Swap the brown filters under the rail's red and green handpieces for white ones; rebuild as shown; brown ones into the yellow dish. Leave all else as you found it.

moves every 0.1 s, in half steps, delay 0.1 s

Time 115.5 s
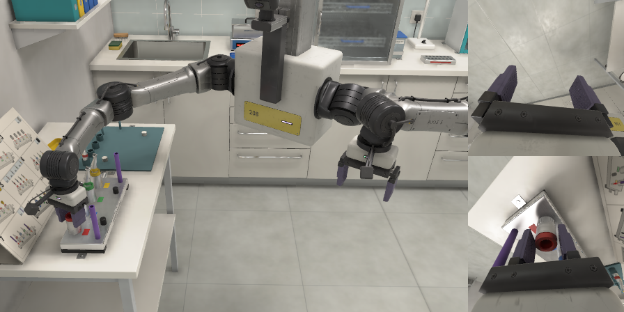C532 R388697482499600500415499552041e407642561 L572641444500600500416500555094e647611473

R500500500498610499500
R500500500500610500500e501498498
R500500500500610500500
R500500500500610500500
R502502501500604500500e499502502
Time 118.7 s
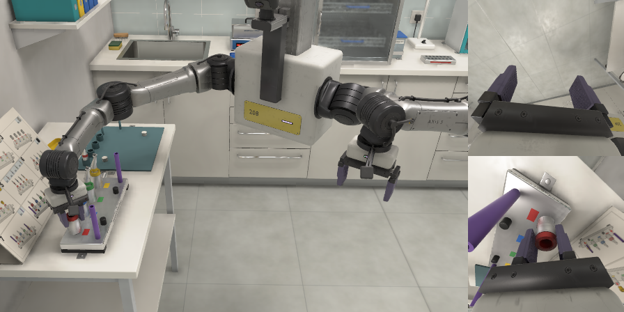C532 R388697482500600500430500429034e407642561 L572641444500600500416500555094e647611473

R501496498500386500500e500498500
R501496498500386500500
R501494498500388500500
R501494498500396500500e500496500
R500494500500432500500
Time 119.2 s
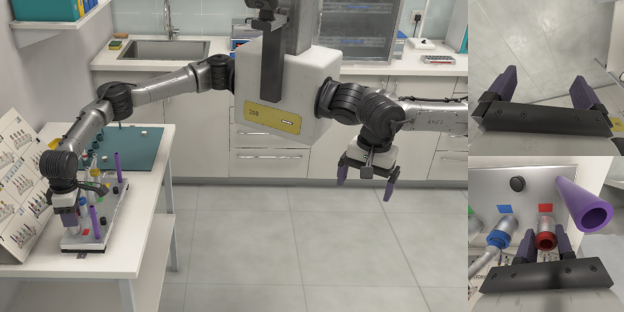C532 R389696482500600500523500403034e407642561 L572641444500600500416500555094e647611473

R500498500
hold
hold
R500478500500504500500
R500452500500510500500
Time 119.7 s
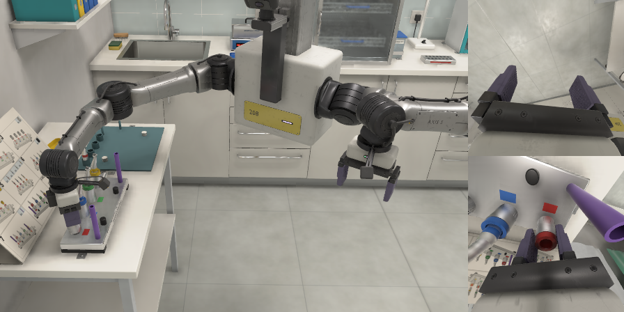C532 R389696482500600500542500409034e407641561 L572641444500600500416500555094e647611473

R498420499500522500500
R497402503500532500500e495448506 Le500502500
R500394516500536500500e491442521
R504398534500536500500e484450536
R507416558500536500500e475462559
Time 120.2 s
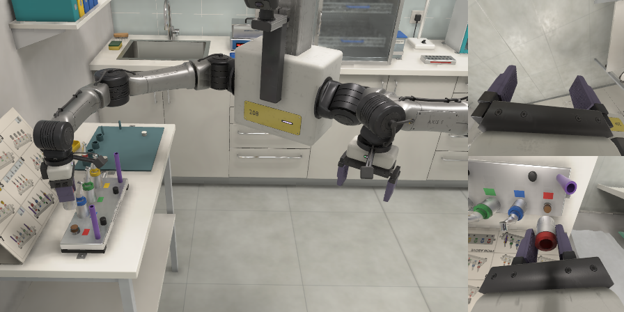C532 R389673484500600500520500402034e406631563 L572641444500600500416500555094e647611473

R513438580501536498500e470472581
R515464599501536498500e468482600
R514484607501536498500
R516496611501536498500
R516500611501536498500
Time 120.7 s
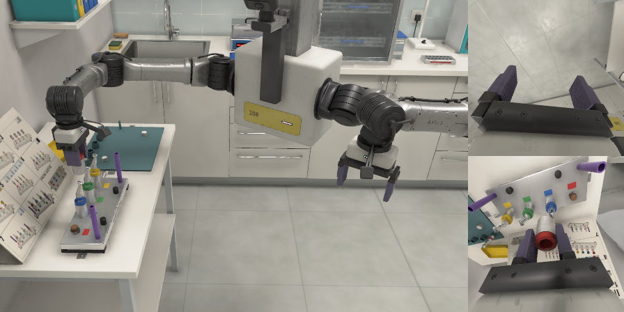C532 R392662506500600500487500401034e398625585 L572641444500600500416500555094e647611473

R516504611501536498500
R516504611500536500500
R516504611500536500500
R516504611501536498500e510506611
R516504611501536498500
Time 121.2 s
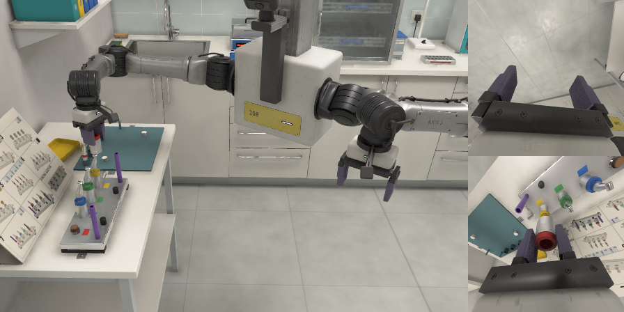C532 R396662535499600499456499410034e396628614 L572641444500600500416500555094e647611473

R516504611501538498500
R516504611501536498500
R516504611501536498500
R515514608500536500500
R514530604500536500500
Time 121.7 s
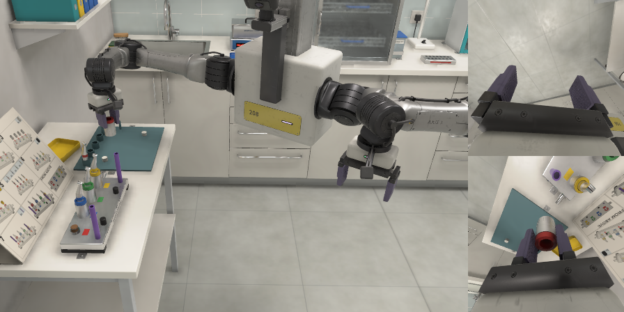C532 R400663564500600500429500430034e402631642 L572641444500600500416500555094e647611473

R512554590501536498500
R510576570501536498500
R506594543500536500500
R502602523500536500500e518510525
R501604508500536500500e503510505 Le498502499
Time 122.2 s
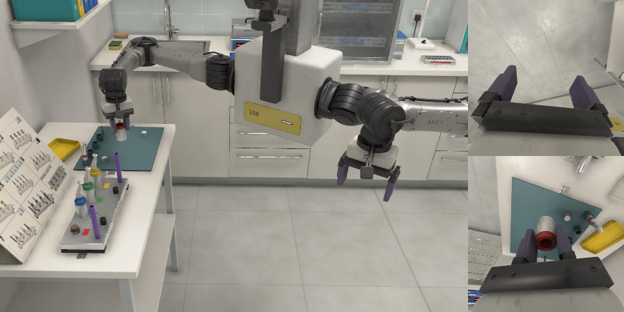C532 R402682582500600500410500457034e414635663 L572641444500600500416500555094e647611473

R499600502500534500500
R498582499499526502500
R500562500500516500500
R500536500
R500520500
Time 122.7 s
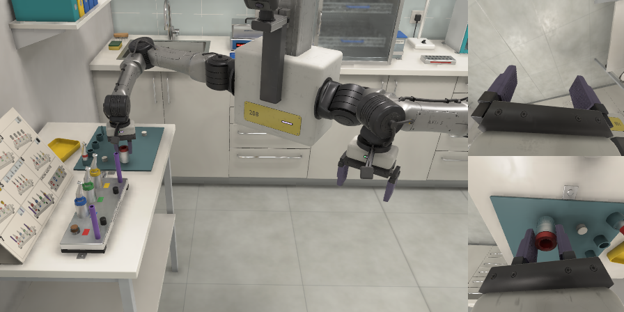C532 R402704583500600500402500479034e413637661 L572641444500600500416500555094e647611473

R500508500
R500502500
hold
hold
R500502500500500500516
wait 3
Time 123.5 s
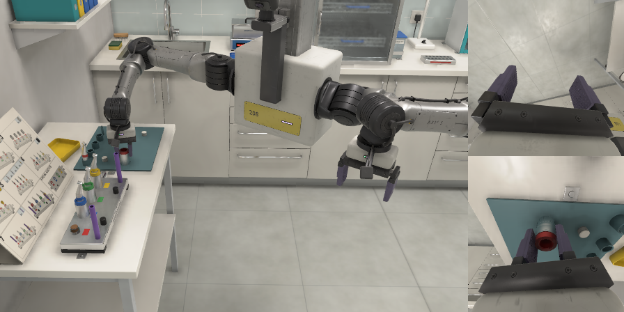C532 R402705583500600500402500479034e413637661 L572641444500600500416500555094e647611473

R500500500
hold
hold
hold
R500476500500502500500
R500448500500506500485
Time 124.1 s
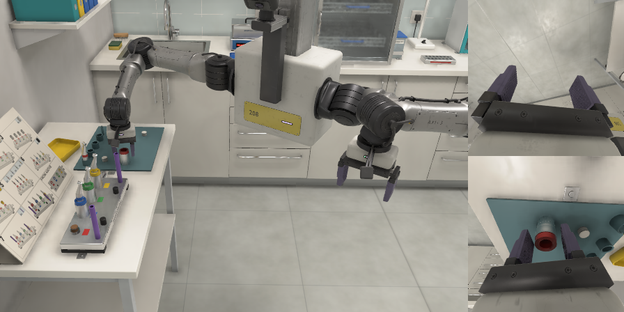C532 R402705583500600500402500479050e413637661 L572641444500600500416500555094e647611473

R500418497500518500500
R498400490500530500500
R496396471500538500500
R493404448500540500500
R489424422500540500500
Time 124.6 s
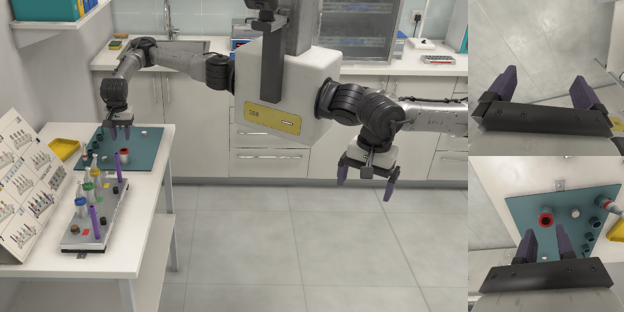C532 R402685581500600500400500498035e413636661 L572641444500600500416500555094e647611473

R484448402500540500500
R484470389500540500500e445482391 Le498500499
R485486385500540500500e453480387
R484492384500540500500e461480386
R484494384500540500500e470482385
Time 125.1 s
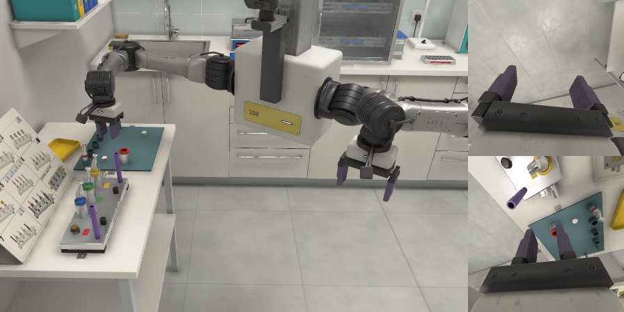C532 R399672556500600500406500534035e400632637 L572641444500600500416500555094e647611473

R484492384500540500500
R484494384499540502500
R484496387499540502500
R484494387499540502500
R482494385499538502500
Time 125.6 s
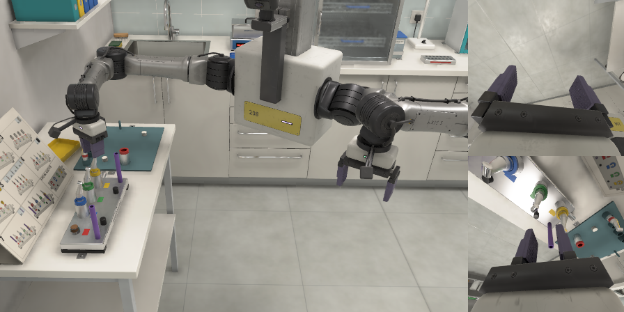C532 R395670525500600501424500565035e395628607 L572641444500600500416500555094e647611473

R484496384497538500500e515490383
R484500384498540499500e523492382
R483510388499540502500e531496383
R485538398499540502500
R488564413499538502500
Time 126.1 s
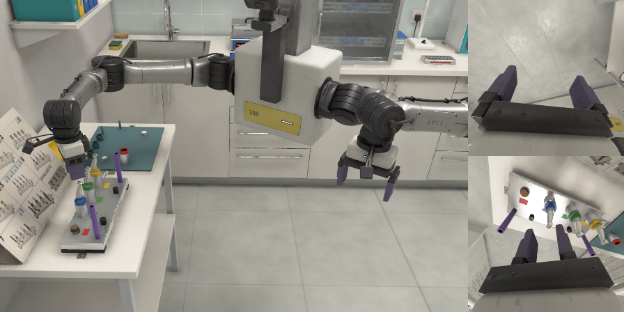C532 R391670495500600500452500588035e400626576 L572641444500600500416500555094e647611473

R491592441499534502500
R492608468499528502500
R495612491499516502500
R496604499
R499580502e504534495
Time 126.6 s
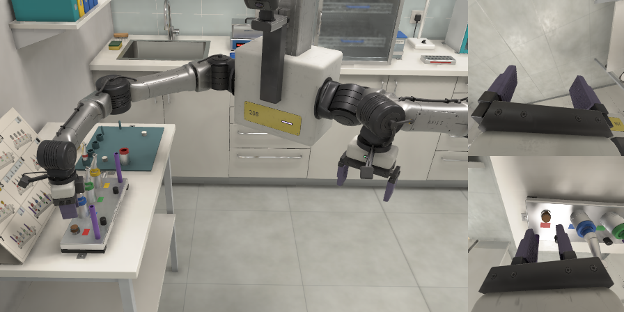C532 R389692481500600500477500597035e407638561 L572641444500600500416500555094e647611473

R500552500500500500500
R498522499
hold
hold
R500500503500500500465
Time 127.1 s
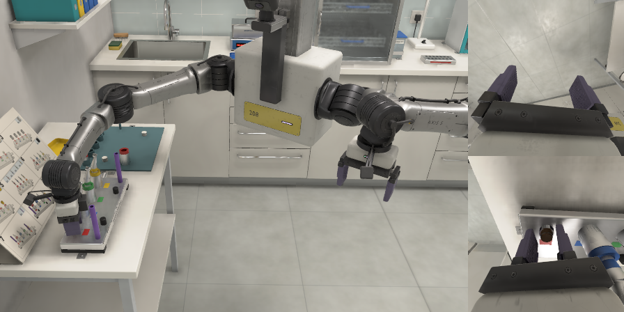C532 R389704481500600500478500598035e408643559 L572641444500600500416500555094e647612473

hold
R500500500
hold
hold
hold
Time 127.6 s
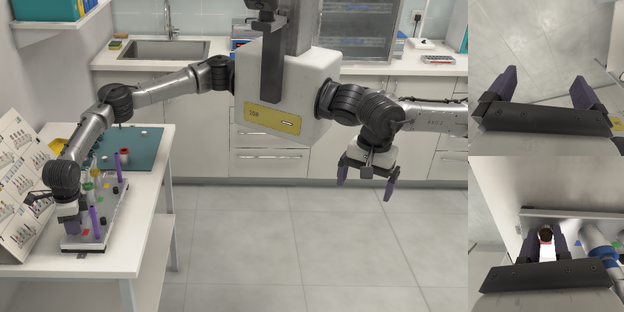C532 R389704481500600500478500598021e408643560 L572641444500600500416500555094e647612473

hold
hold
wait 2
R500478500
R500452500
R499420502
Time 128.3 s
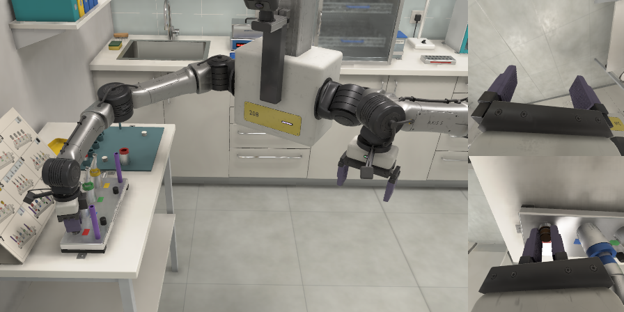C532 R389701482500600500478500598018e408643560 L572641444500600500416500555094e647612473

R496402505
R491394518e488446524
R484400536e483448537
R471420561e475458559
R462444582e469474576
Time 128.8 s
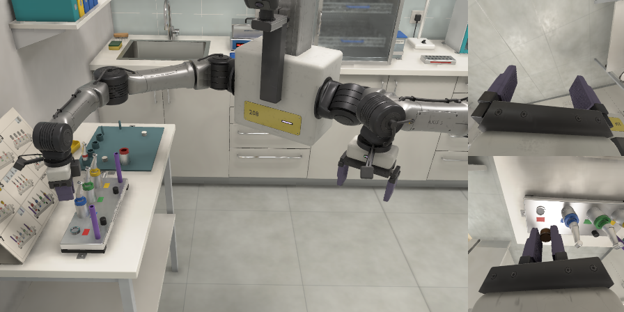C532 R386676487500600500478500598018e404631565 L572641444500600500416500555094e647611473

R454468594e471484590
R453486599
R452498603
R451496602
R451500602
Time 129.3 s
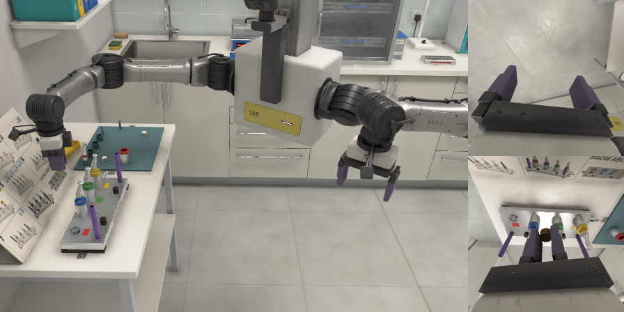C532 R374670512500600500478500598018e397627588 L572641444500600500416500555094e647612473

R452500600
R452500603e497498583
R451498602
R451498602
R451498602
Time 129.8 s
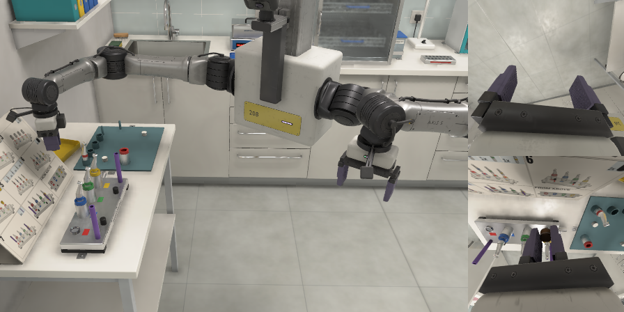C532 R361670538500600500478500598018e395628610 L572641444500600500416500555094e647612473

R452500603
R452498600
R452498600
R451500602
R451504602
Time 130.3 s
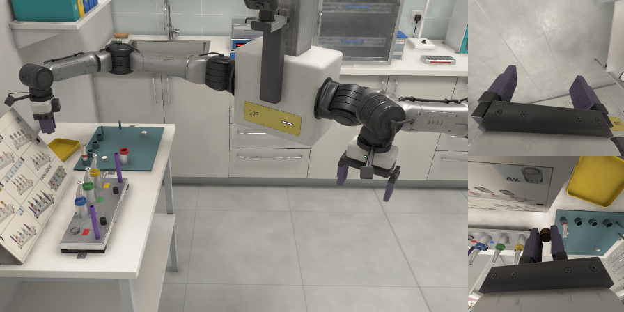C532 R348669565500600500478500598018e398631628 L572641444500600500416500555094e647612473

R452508600
R456528593
R462552582
R472580563
R481596539
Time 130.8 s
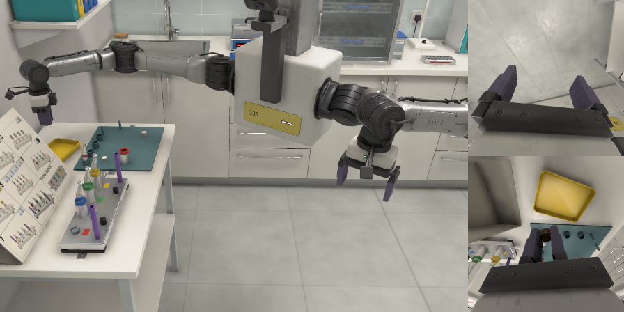C532 R336677589500600500478500598018e401633638 L572641444500600500416500555094e647612473

R491602518e497512500
R496594505e496510492
R500570500e496508492
R500546500
R500520500
